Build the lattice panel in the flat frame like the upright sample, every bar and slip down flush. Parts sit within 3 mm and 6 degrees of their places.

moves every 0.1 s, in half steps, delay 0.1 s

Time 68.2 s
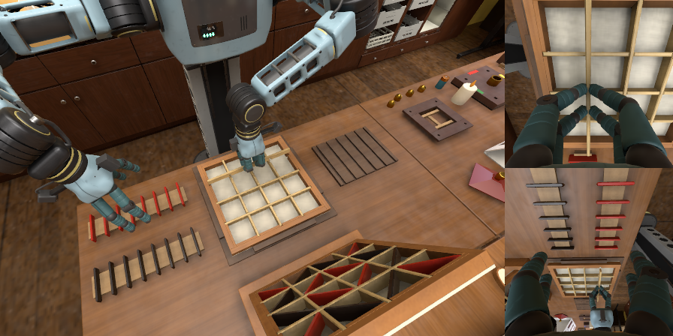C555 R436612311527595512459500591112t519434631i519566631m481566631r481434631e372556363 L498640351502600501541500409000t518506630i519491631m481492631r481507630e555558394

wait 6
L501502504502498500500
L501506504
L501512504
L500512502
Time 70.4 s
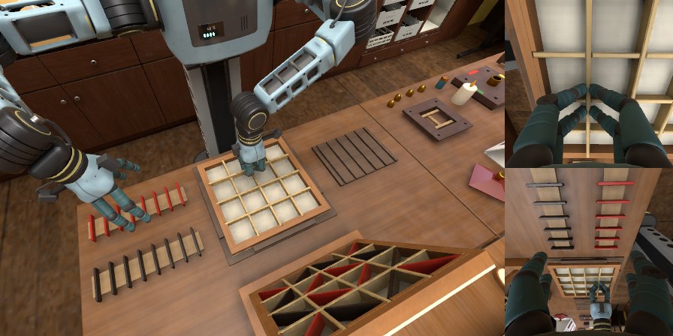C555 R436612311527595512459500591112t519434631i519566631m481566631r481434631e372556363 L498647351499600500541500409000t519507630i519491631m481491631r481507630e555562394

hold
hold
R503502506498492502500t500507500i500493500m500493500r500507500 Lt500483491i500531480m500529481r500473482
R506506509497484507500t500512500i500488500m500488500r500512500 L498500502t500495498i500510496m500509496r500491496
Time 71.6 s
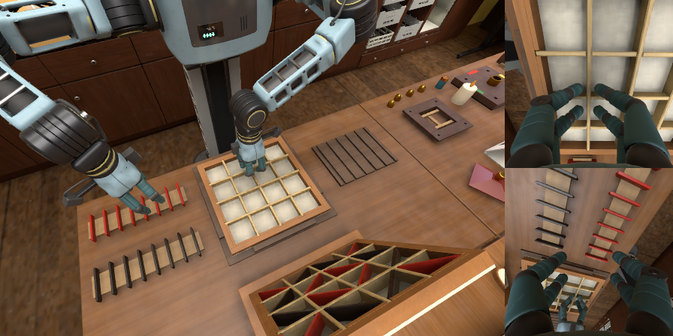C555 R439617315509599509428500570060t519464631i519539631m481539631r481461631e376554360 L498644351500600500541500409015t519515631i519484631m481484631r481515631e555561394

R513518518487464510500t500512500i500488500m500488500r500512500 L507406505
R511518518485464508500t500512500i500488500m500488500r500512500 L511388504
R511518518485464508500t500512500i500488500m500488500r500512500 L520380509500500502500
R511518520485462506500t500506500i500488500m500488500r500512500 L532382513499500504500
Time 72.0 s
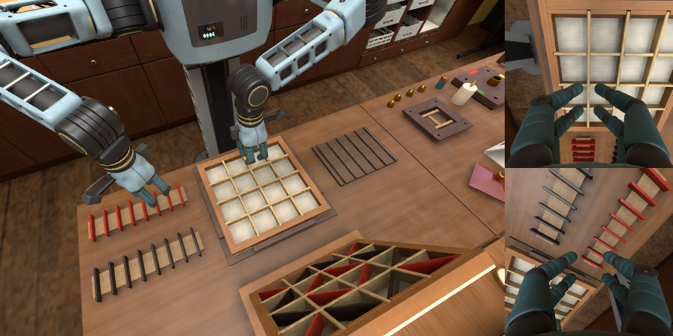C555 R441621317503600504416500554035t519476631i519528631m481528631r481472631e377553358 L499630351500600500541500409015t519515631i519484631m481484631r481515631e558553395

R513518520485462506500t500505500i500494500m500494500r500506500 L560408521497500507500
R513520520485464506500t500501500 L588440529497500509500
R513520518485464506500t500507498i500492497m500492497r500508497 L611472533496500511500
R513520518485464504500t500501500i500497500m500497500r500503500 L621488537496500513500e601506587
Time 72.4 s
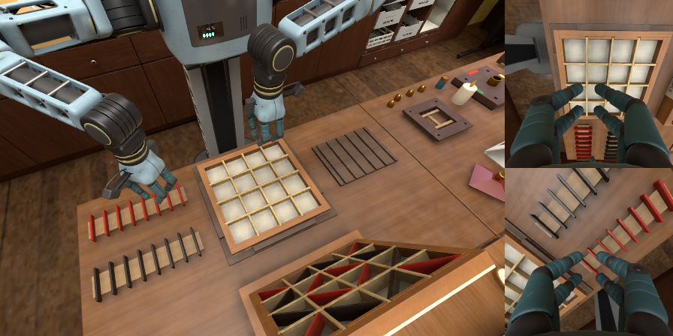C555 R443625320498600494405500532018t519484631i519518631m481518631r481482631e377554358 L509613354495600498542500409015t519515631i519484631m481484631r481515631e568546403

R513520518484462503500e494516503 L626498539496500513500e597510598
R511520518482462501500e493522505 L626500539496500513500
R509522519482462501500i500501500m500501500r500499500 L626502539494500513500
R509522519482464501500t500499500 L626502539494500513500
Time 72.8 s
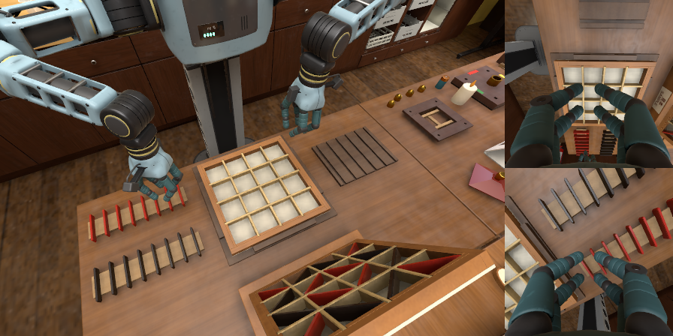C555 R445628323499599484400501510014t519485631i519515631m481515631r481485631e376556359 L530612360487599494542500409015t519515631i519484631m481484631r481515631e585547419

R509522519484464501500 L626502541494500513500
R511524518484464499500 L626502541496500513500
R511524518483462497500 L626500539496500513500
R509526519483462497500 L619500538496500511500
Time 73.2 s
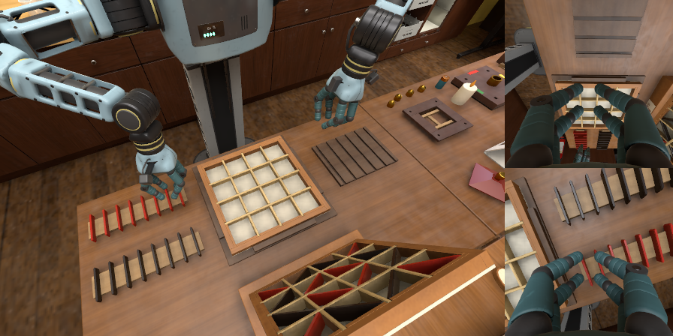C555 R447632325504597474401500488015t519484631i519515631m481515631r481485631e374559360 L552612366479597491542500409015t519515631i519484631m481484631r481515631e596552438

R509528519483462497500 L600500531495500509500
R509530517485464494500 L575500525497500507500
R506528515487470494500 L545500513
R504524512491478495500e488518514 L519500507
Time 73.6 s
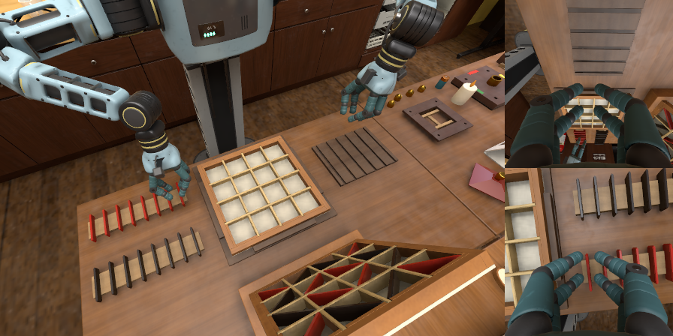C555 R449637328511594467405500469015t519484631i519516631m481516631r481484631e372562363 L567612371473596488541500409015t519515631i519484631m481484631r481515631e599557452

Le500496502
R499506504498494498500e499508504
Re498504502 Le500490500
hold
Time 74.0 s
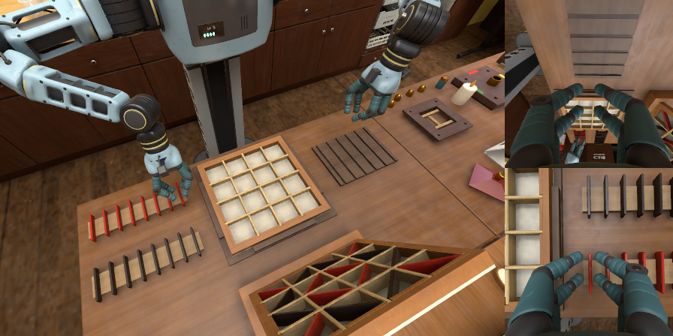C555 R449640329516592465409501459015t519484631i519516631m481516631r481484631e370563365 L570612372473596488541501409015t519515631i519484631m481484631r481515631e599557453

L498498502498500500500
hold
hold
hold
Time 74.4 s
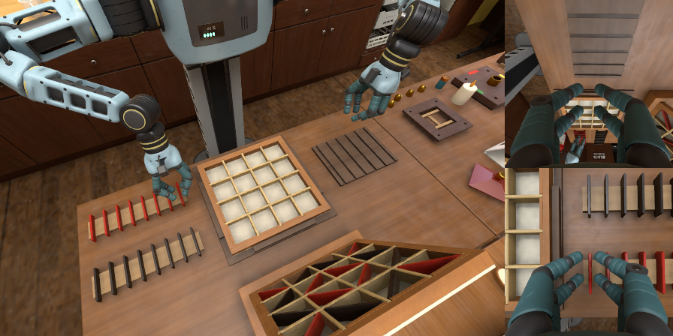C555 R449640329517592465409501459015t519484631i519516631m481516631r481484631e370564365 L569612372473595488541500409015t519515631i519484631m481484631r481515631e599556454

hold
hold
R498500498 L498498500
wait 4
L498500502
hold
hold
R500502502
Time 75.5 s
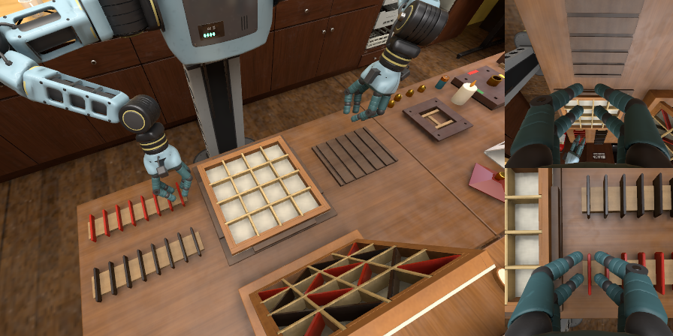C555 R449640329517592465409501459015t519484631i519516631m481516631r481484631e370564365 L569612371473595488541500409015t519515631i519484631m481484631r481515631e599556453

R498506502
R498512502
R498514502
R498514502
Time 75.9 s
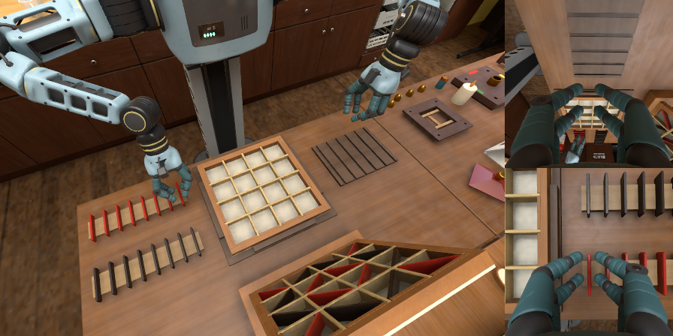C555 R449641329517592465409501459015t519484631i519516631m481516631r481484631e370564365 L569612371473595488541500409015t519515631i519484631m481484631r481515631e599556453

R498512502
R498512502
R499514504
R499514504500498502500
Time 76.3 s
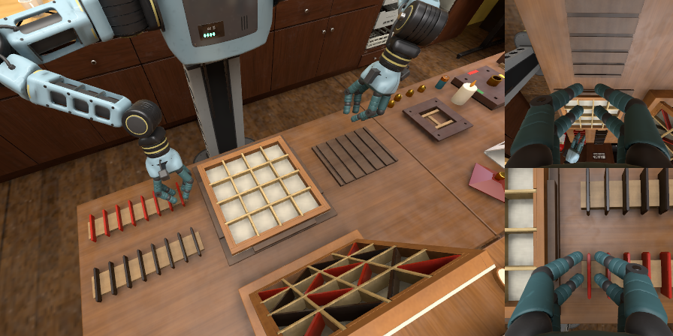C555 R449643329517592465409501459015t519484631i519516631m481516631r481484631e370565364 L569612371473595488541500409015t519515631i519484631m481484631r481515631e599556453

R498514502
R500512502
R500514502
R500512502e502510500
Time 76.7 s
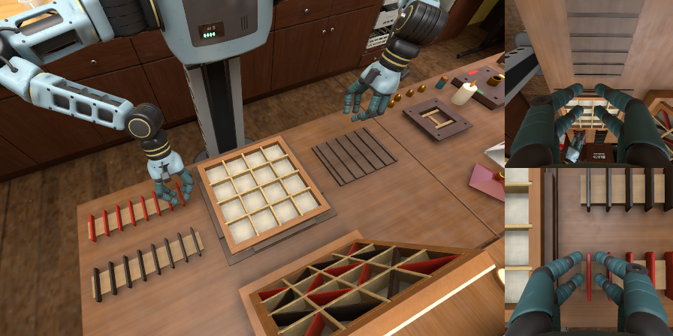C555 R449646329516592465409500458015t519484631i519516631m481516631r481484631e371565363 L569612371473595488541500409015t519515631i519484631m481484631r481515631e599556453

R498508502e502510500
hold
R500498502
R500498502
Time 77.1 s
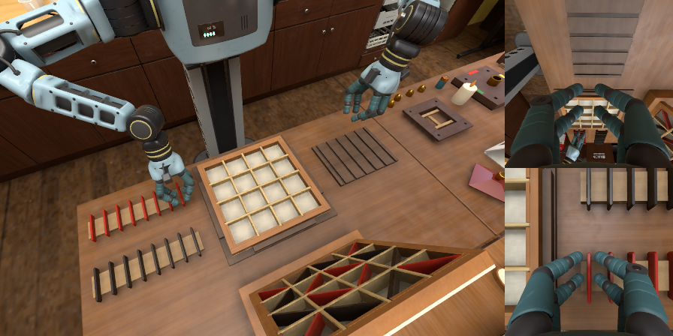C555 R449647329516592465409500458015t519484631i519516631m481515630r481484631e371566363 L569612371473595488541500409015t519515631i519484631m481484631r481515631e599556453

Rm500501501
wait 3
R498500500t500505500i500495500m500495500r500505500 Lt500510500i500490500m500490500r500510500
Lt500522500i500478500m500478500r500522500
Rt500505500m500495500 Lt500532500i500468500m500468500r500533500
Rt500505500i500495500m500495500r500505500 Lt500537500i500462499m500462500r500538500
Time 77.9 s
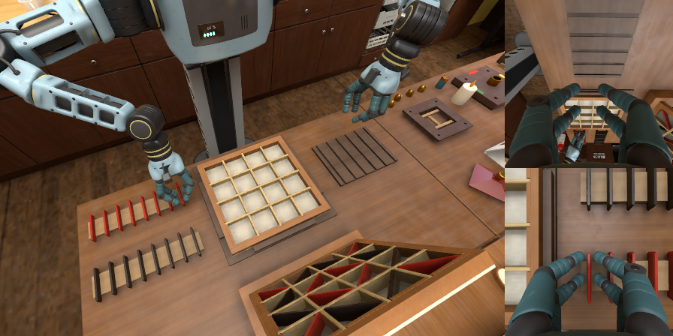C555 R449647329516592465409500458011t519487631i519514631m481514631r481486631e371566363 L569612371473595488541500409024t519520631i519480631m481480631r481519631e599556453

Rt500505500i500495500m500495500r500505500 Lt500531500i500467499m500467499r500533499
Rt500505500m500495500 Lm500478499r500522499
Rt500504500i500495500m500499500r500499500
Rt500505497i500493496m500490495r500509496
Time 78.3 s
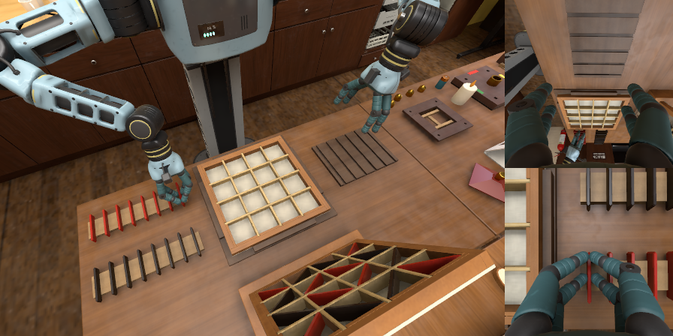C555 R449647329516592465409500458000t519493631i519508631m481510632r481491631e371566363 L569612371473595488541500409105t519562632i519441632m481441632r481559632e599556453

R500496502t500510494i500484491m500481490r500518491
R500478502t500503497i500494496m500492496r500508496
R504458501t500501499i500497499m500495498r500505498
R518440501498496498500i500498499
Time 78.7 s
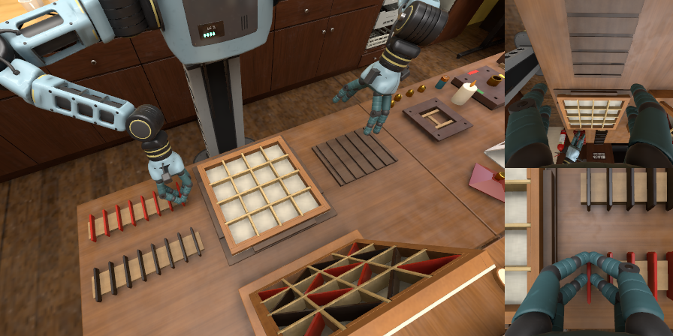C555 R449647329516592465409500458000t519495630i519506630m481509631r481491631e371566364 L569612371473595488541500409112t519566631i519434631m481434631r481566631e599556453

R542438499498490498500i500498499
R580454495498480498500e552476445 Le500502498
R610474493498472498500
R630488491498468498500
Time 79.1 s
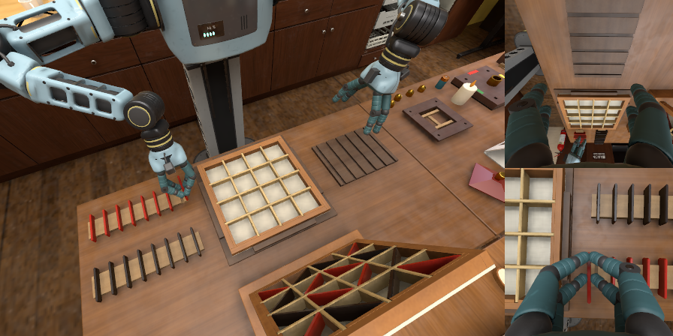C555 R455637329519592465411500454000t519494630i519507630m481509631r481491631e373564361 L569612372473595488541500409112t519566631i519434631m481434631r481566631e599556453

R637494492498466498500
R637498494497466496500
R637498496495466497500e619490445
R637498494497466494500
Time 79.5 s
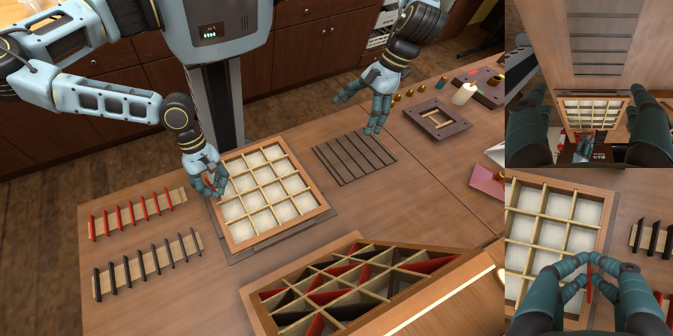C555 R478635327525592469422500437000t519494630i519507630m481509631r481491631e392561347 L569612371473595488541500409112t519566631i519434631m481434631r481566631e599556453

R637498494497464494500
R637500492497464494500
R637500492497464494500
R637498492497466494500
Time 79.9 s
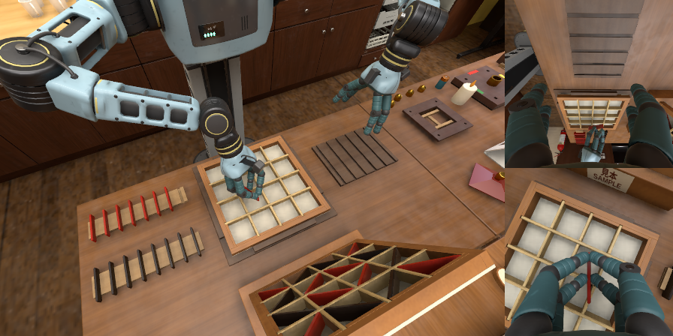C555 R502635326533591473436500423000t519494630i519507630m481509631r481491631e412560341 L569612371473595488542500409112t519566631i519434631m481434631r481566631e599556454

R637498492497466494500
R637500492497466494500
R627506494497468494500
R598514494497474494500
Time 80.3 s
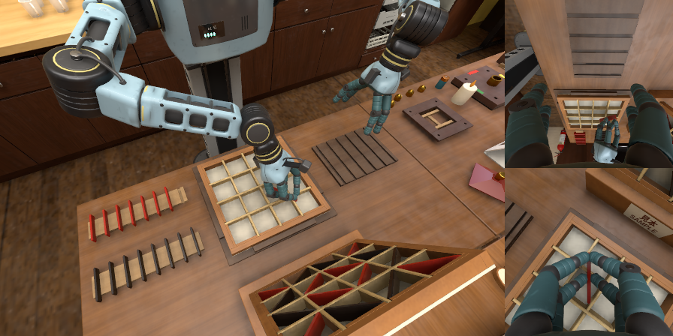C555 R526635324539590480453500412000t519494630i519507630m481509631r481491631e431563340 L569612371473595488542500409112t519566631i519434631m481434631r481566631e599556454

R564518496497484496500i500497499
R530516497499492496500
hold
hold
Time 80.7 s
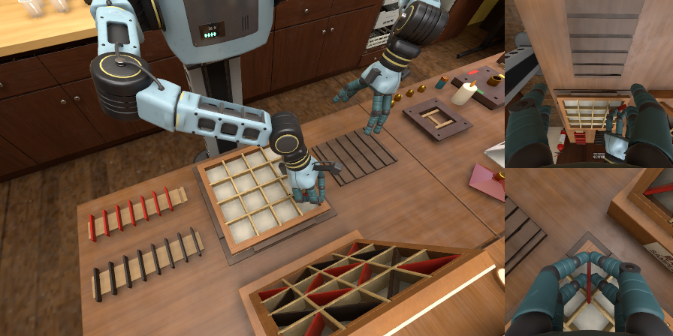C555 R540638324542589484464500407000t519494630i519507630m481509631r481491631e443567343 L570612372473595488542500409112t519566631i519434631m481434631r481566631e599556454

hold
hold
hold
hold
R496498501 L496498501
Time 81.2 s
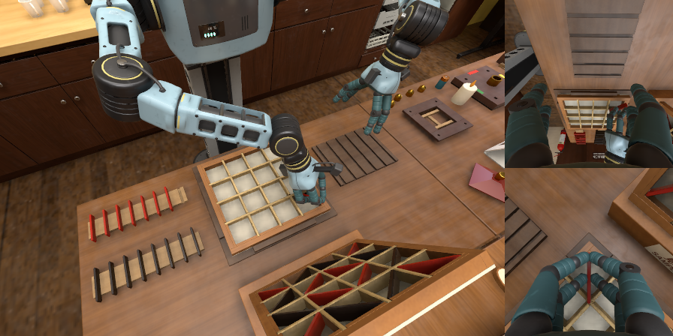C555 R540639324543589484464501407000t519494630i519507630m481509631r481491631e443568343 L569612372473595488542500409112t519566631i519434631m481434631r481566631e599556454

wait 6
R496500501498498500500
R494502501
R494506501
R494510501500498500500
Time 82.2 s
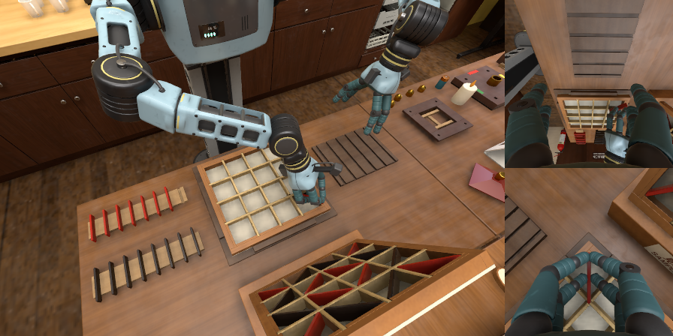C555 R540639323543589484465500406000t519494630i519507630m481509631r481491631e443568343 L569612371473595488541500409112t519566631i519434631m481434631r481566631e599556454

R494512503
R492508503
R490506504
R492506503500500502500
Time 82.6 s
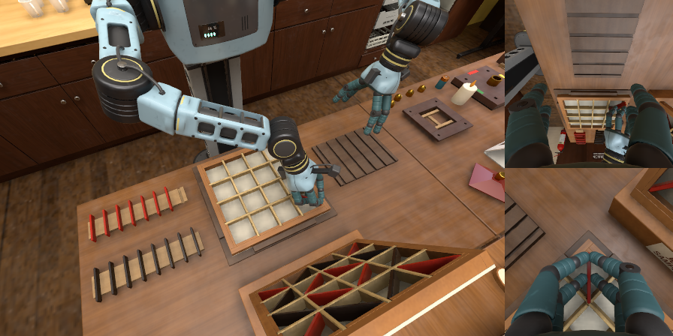C555 R539640323543589484466500406000t519494630i519507630m481509631r481491631e443569343 L569612371473595488541500409112t519566631i519434631m481434631r481566631e599556454

R496510503501500504500
R500512502501500506500
R500514500503500508500
R498512500503500508500
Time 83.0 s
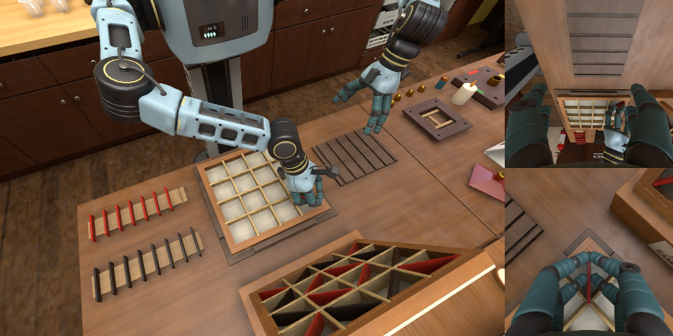C555 R539642324542590485466500406000t519494630i519507630m481509631r481491631e443569343 L569612371473595488542500409112t519566631i519434631m481434631r481566631e599556454

R498512500503500506500
R500512502501500506500
R500510500501500506500
hold
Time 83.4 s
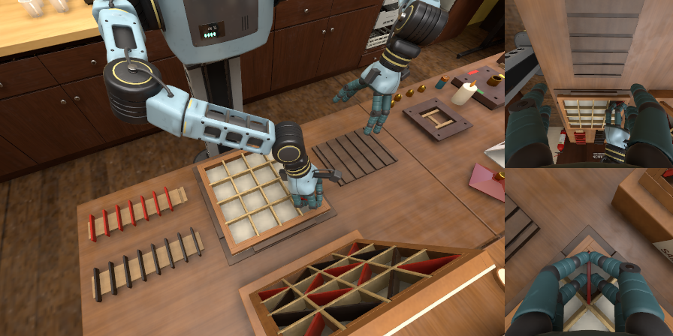C555 R539645324538592486466500406000t519494630i519507630m481509631r481491631e446571344 L569612371473595488541500409112t519566631i519434631m481434631r481566631e599556454

hold
hold
Rm500495498
R496496501t500499500i500499500m500498499r500503499
R496484501t500494500i500505500m500503499r500497499
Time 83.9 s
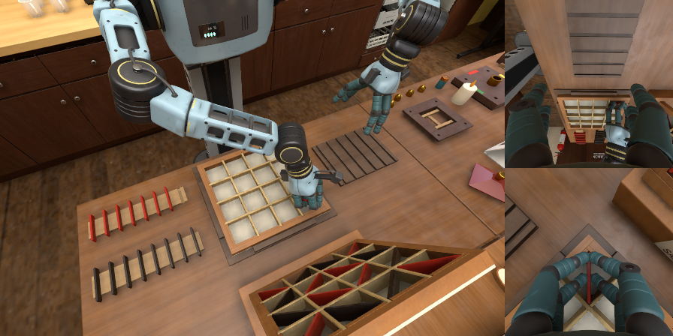C555 R539645323536592487466500406000t519494630i519507630m481509631r481491631e447571344 L569612371473595488541500409112t519566631i519434631m481434631r481566631e599556454

R494470501t500491501i500508501m500506500r500494500
R478458501500504498500m500506500r500494500e480468489
R456454503500510498500e455462483
R419466503500518500500m500502500e430460479
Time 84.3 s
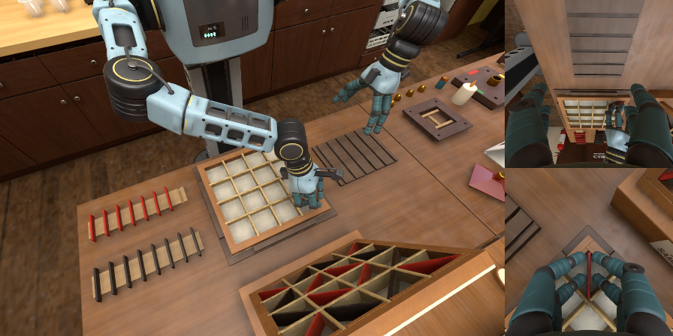C555 R539641323536592486465500406011t519486631i519513631m481514631r481486631e446569344 L569612371473595488541500409112t519566631i519434631m481434631r481566631e599556454

R391480503500526500500
R373490504502530502500
R365498505502530500500
R365500505502530502500
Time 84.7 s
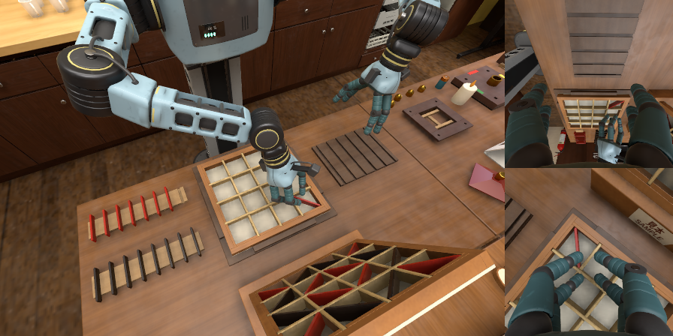C555 R526637324535592482456499410014t519485631i519515631m481516631r481484631e431562340 L569612371473595488541500409112t519566631i519434631m481434631r481566631e599556454

R365502505500530502500
R367500505500532502500
R367500505500532502500
R365500505502532502500
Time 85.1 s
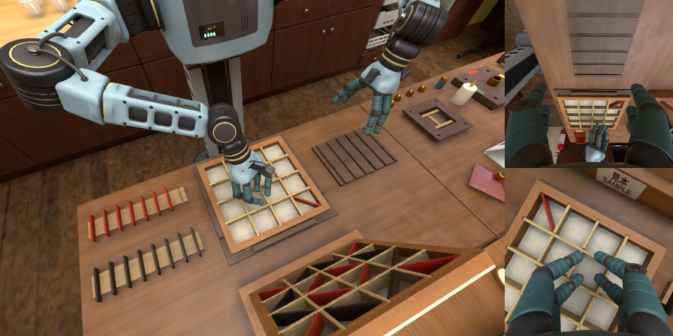C555 R500637324531592475439500421014t519485631i519515631m481516631r481484631e411560341 L569612371473595488541500409112t519566631i519434631m481434631r481566631e599556454

R365500505502530502500e387502542
R367500505500530502500e392500550
R367502505500530502500
R367500505500532502500
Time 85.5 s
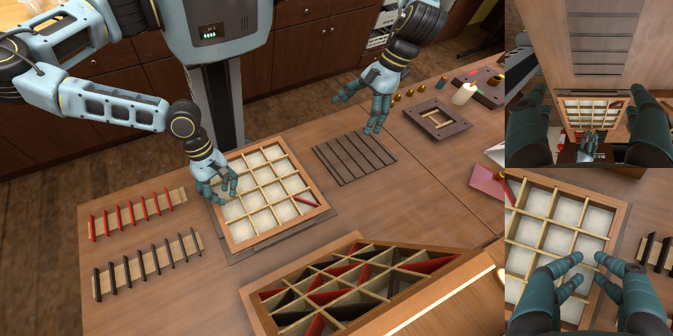C555 R478637325526592471425500433014t519485631i519515631m481516631r481484631e391560348 L569612371473595488541500409112t519566631i519434631m481434631r481566631e599557454

R367502503500532502500
R367504503500532500500
R373510504500530502500
R399522504500524502500
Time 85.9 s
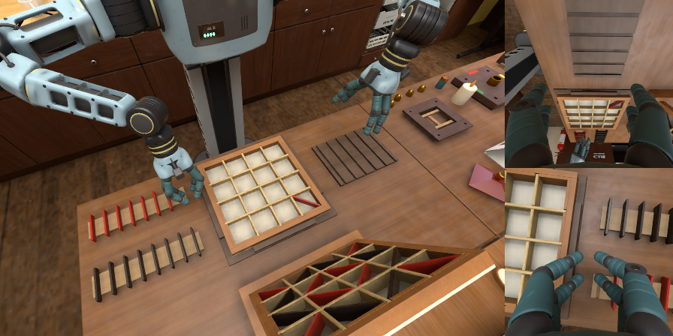C555 R455637325521592466415500448014t519485631i519515631m481516631r481484631e373563361 L569612371473595488541500409112t519566631i519434631m481434631r481566631e599556453

R432530505500516502500
R466526501
hold
R496504501
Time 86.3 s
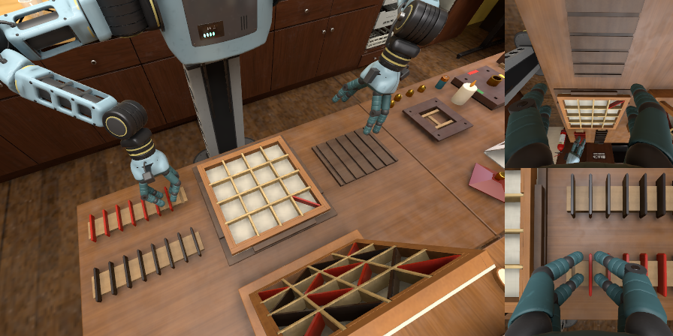C555 R441641325517592465409500458014t519485631i519515631m481516631r481484631e365566372 L569612371473595488542500409112t519566631i519434631m481434631r481566631e599556453

hold
hold
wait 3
R502500502
hold
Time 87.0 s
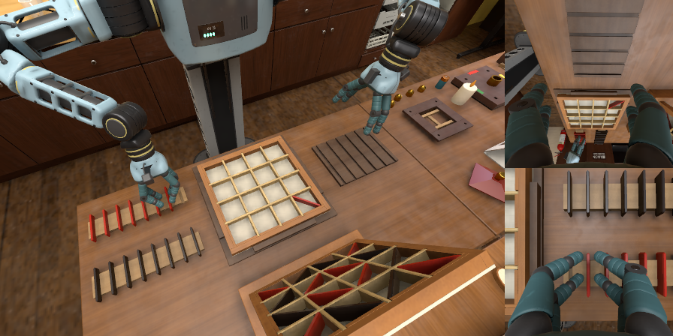C555 R441642325516592464409500458014t519485631i519515631m481516631r481484631e365566372 L569612371473595488541500409112t519566631i519434631m481434631r481566631e599556453

hold
R498498502
hold
hold
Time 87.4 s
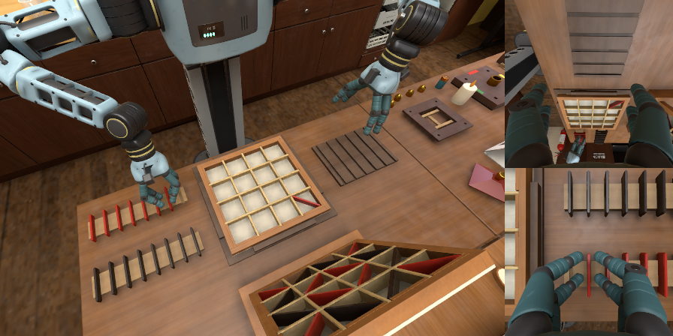C555 R441642325516592465409500458014t519485631i519515631m481516631r481484631e365566372 L569612371473595488541500409112t519566631i519434631m481434631r481566631e599556453

hold
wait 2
R500512502
R500526502
R500530502
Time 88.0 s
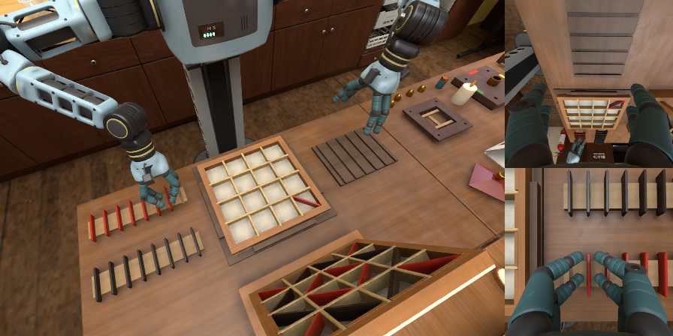C555 R441643325516592465409500458014t519485631i519515631m481516631r481484631e365566372 L569612371473595488541500409112t519566631i519434631m481434631r481566631e599556453

R500526502
hold
hold
R498500502
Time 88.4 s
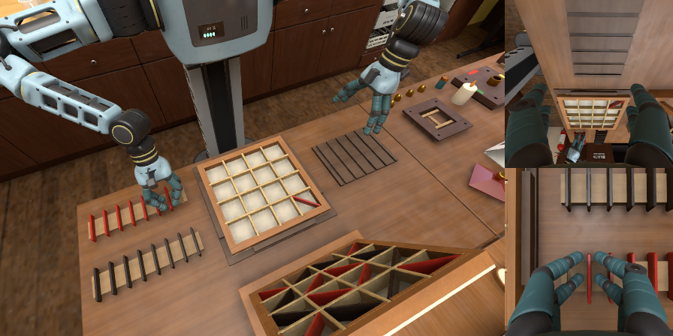C555 R441647325516592465409500458014t519485631i519515631m481516631r481484631e367566370 L569612371473595488541500409112t519566631i519434631m481434631r481566631e599556453

hold
hold
Rt500505500i500494500m500495500r500505500
hold
Rt500506500i500494500r500505500
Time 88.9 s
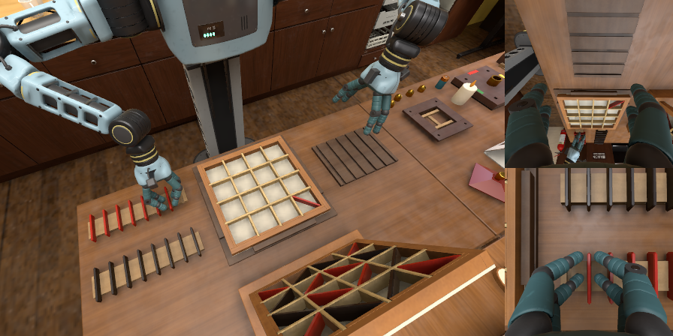C555 R441647325516592465409500458013t519486631i519514631m481515631r481485631e366566370 L569612371473595488542500409112t519566631i519434631m481434631r481566631e599556453

Rt500506500i500494500m500495500r500505500
Rt500505500i500494500m500495500r500505500
Rt500505500m500495500r500505500
R500490500t500503498i500494497m500495498r500506498
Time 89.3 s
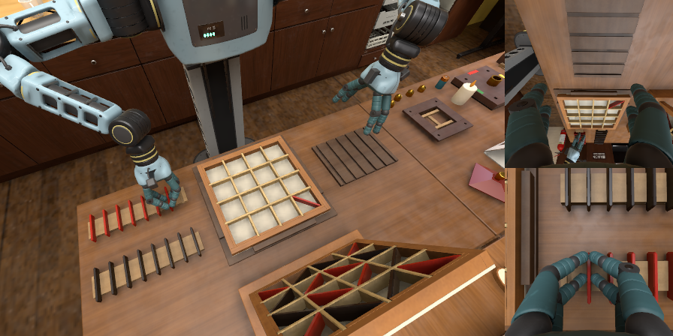C555 R441647326516592465409500458000t519493631i519507632m481510631r481490631e366566370 L569612371473595488541500409112t519566631i519434631m481434631r481566631e599556453

R498474500t500505497i500491495m500492496r500509496
R506454497500504500500t500502498i500495497m500496497r500505497
R517440495500508500500
R540442484498518498500
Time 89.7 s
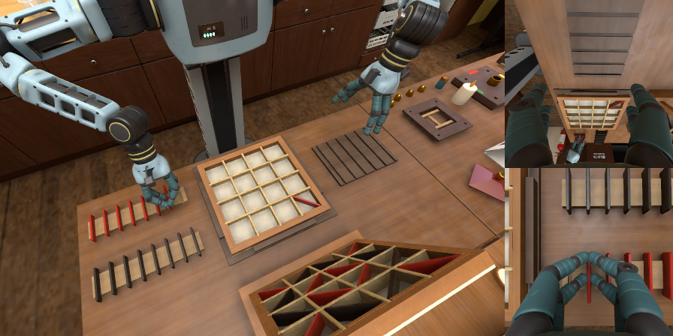C555 R441643325516592464409500459000t519494631i519506631m481509631r481491631e366566371 L569612371473595488541500409112t519566631i519434631m481434631r481566631e599556453

R568458471498530498500
R591476459496540499500i500496498
R602488453496544499500
R604496453494544499500t500502499
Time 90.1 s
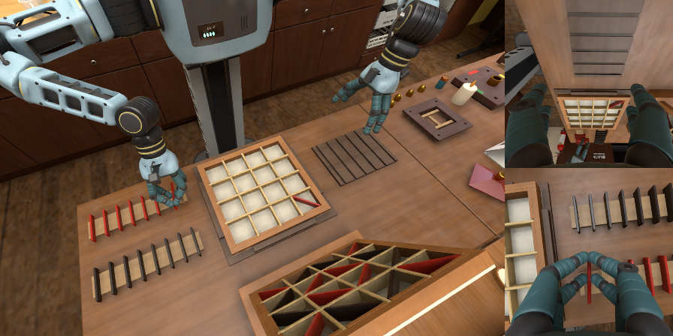C555 R449636322512592462405500470000t519493631i519506631m481510631r481491631e374563360 L569612372473595488542500409112t519566631i519434631m481434631r481566631e599556453

R602498455494546499500
R602498455494546499500i500497498
R604498455494546499500e641502445
R604500453494546499500e646502461
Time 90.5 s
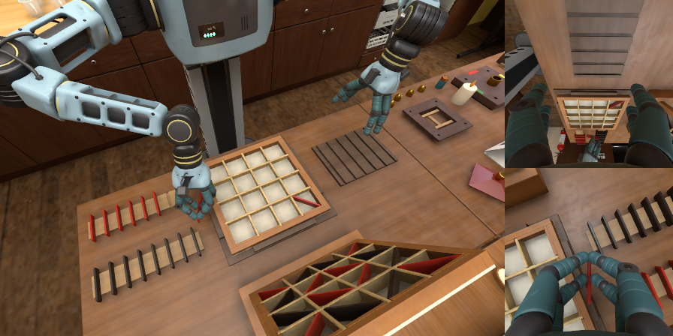C555 R468635312500591458400500500000t519493631i519506631m481510631r481491631e396562345 L569612371473595488541500409112t519566631i519434631m481434631r481566631e599556453

R602502453494544501500e646508473
R590506457494540501500
R570514469496530499500
R544516481496520499500
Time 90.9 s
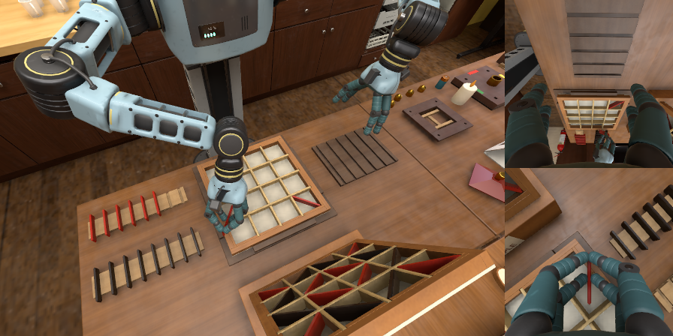C555 R484636305489590457403499523000t519493631i519506630m481510631r481491631e420563340 L569612371473595488542500409112t519566631i519434631m481434631r481566631e599556454

R519512491
R503506495
hold
hold
